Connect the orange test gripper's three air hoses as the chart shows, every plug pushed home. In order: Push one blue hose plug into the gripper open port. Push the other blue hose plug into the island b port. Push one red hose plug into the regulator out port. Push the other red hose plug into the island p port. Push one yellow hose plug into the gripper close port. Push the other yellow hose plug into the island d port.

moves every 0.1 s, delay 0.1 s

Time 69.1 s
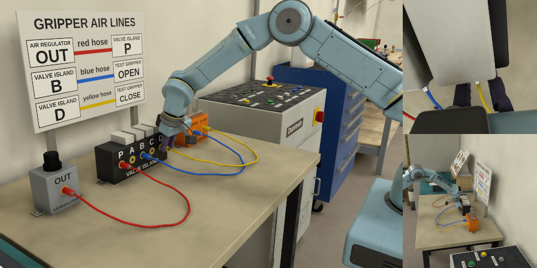C519 R474594493474595518556500583025e554503466

hold
hold
R503490497
R508481492
R515474486
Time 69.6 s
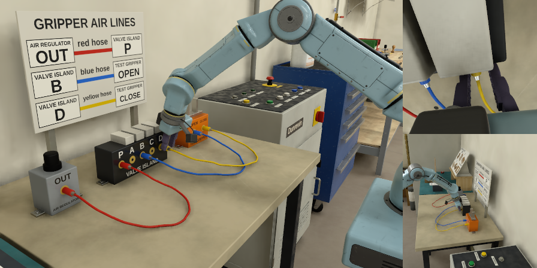C519 R476590491474595518556500583025e556499465

R522473483500500499540
R529473479500500499540
R534475476500500500540
R537478475499500500536
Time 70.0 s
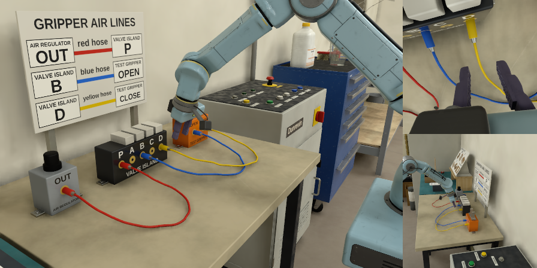C519 R486580484474595518556500583042e563489460

R539481475
R540485474
R540487473
R538489475
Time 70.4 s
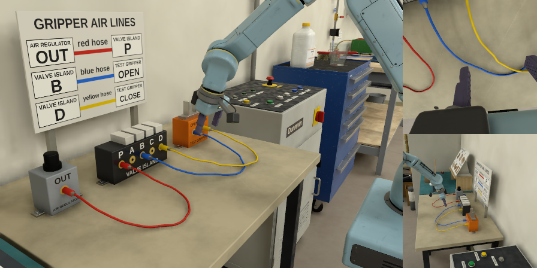C519 R503572473474595517556500583072e577475452

R534492478500500499500
R525495482
R517497487
R510499494
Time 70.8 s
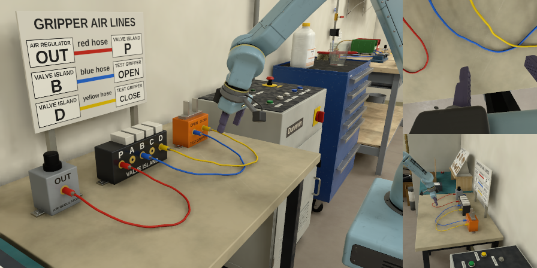C519 R517569464474595517556500583072e589466444

hold
hold
hold
hold
